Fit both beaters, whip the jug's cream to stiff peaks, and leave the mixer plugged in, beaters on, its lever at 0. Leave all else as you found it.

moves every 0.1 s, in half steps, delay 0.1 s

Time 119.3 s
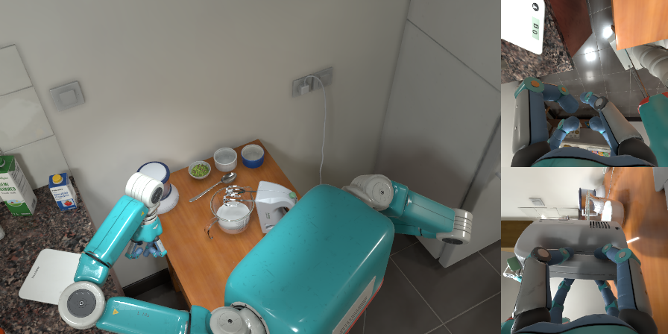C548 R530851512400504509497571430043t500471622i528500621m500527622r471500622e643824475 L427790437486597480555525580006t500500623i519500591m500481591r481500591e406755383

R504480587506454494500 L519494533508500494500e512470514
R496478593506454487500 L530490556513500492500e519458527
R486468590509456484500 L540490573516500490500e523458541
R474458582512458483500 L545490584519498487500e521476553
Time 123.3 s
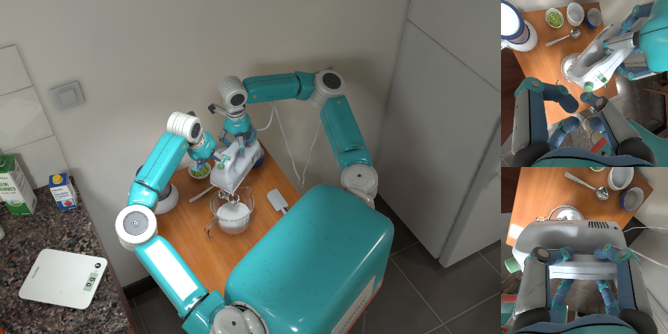C548 R487796539504600503598495521043t500471622i528500622m500527622r472500622e553758555 L467783514522591534550459576006t500500623i519500591m500481591r481500591e429751429

R503546509494502498500i460503474m502460474r541503471e506518506 L506516502
R503556503i460503474m502460474r541503471e504528508 L508534507
R503558499i460503474m502460474r541503471e504528508 L511550512
R503556497i460503474m502460474r541503471e500530506 L514566515
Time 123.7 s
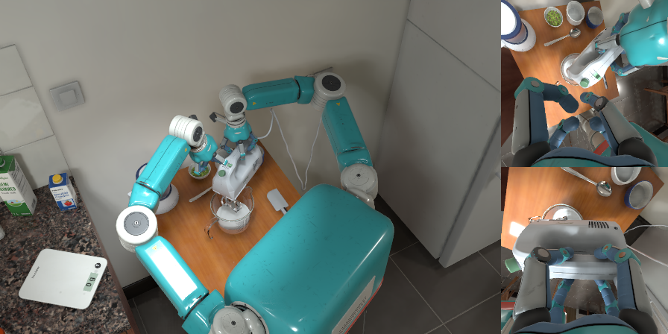C548 R487809541506600501598494520043t500471622i528500622m500527622r472500622e554763556 L468791515523591534550459576006t500500623i519500591m500481591r481500591e429755431

R501556496i460503474m502460474r541503471e503526505 L517576518
R501548496i460503474m502460474r541503471 L515576518
R503534499i460503474m502460474r541503471 L514566517
R503514499i460503474m502460474r541503471 L511550512
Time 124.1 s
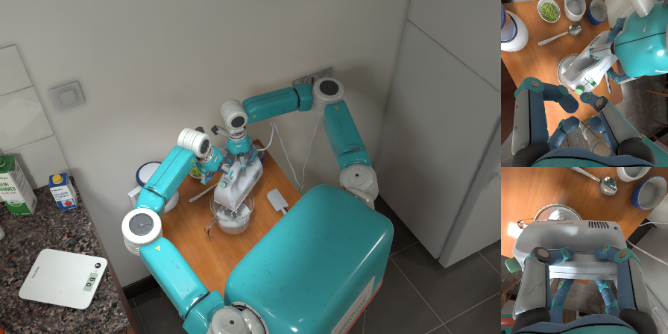C548 R487820541506600501598494520043t500471622i528500622m500527622r472500622e554767557 L470805519523591534550459576006t500500623i519500591m500481591r481500591e430762434

R503500497i460503474m502460474r541503471 L508532507
Ri460503474m502460474r541503471 L506516502
Ri460503474m502460474r541503471
Ri460503474m502460474r541503471
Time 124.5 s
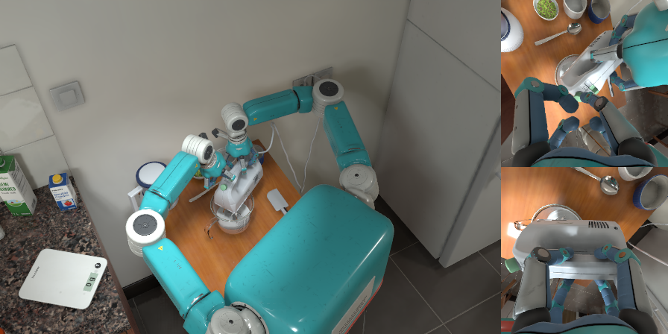C548 R487823541506600501598494520043t500471622i528500622m500527622r472500622e554769557 L472812521523591534550459576006t500500623i519500591m500481591r481500591e431766436

Ri460503474m502460474r541503471
Ri460503474m502460474r541503471
Ri460503474m502460474r541503471
Rt500528486i460503474m502460474r541503471
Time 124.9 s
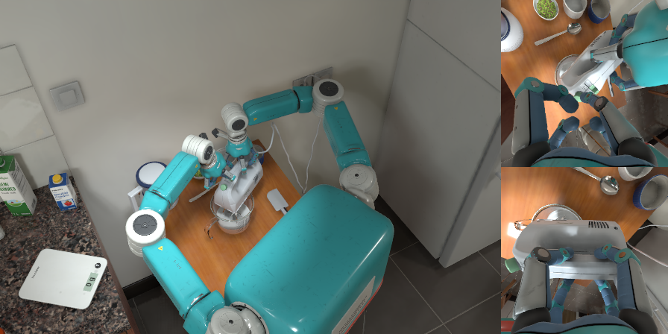C548 R487823541506600501598494520043t500471622i528500622m500527622r472500622e554769557 L472812521523591534550459576006t500500623i519500591m500481591r481500591e431766436

R501494498i460503474m503460474r540503471
R501500498i460503474m503460474r540503471
R501502496i460503474m503460474r540503471
R501502496i460503474m503460474r540503472
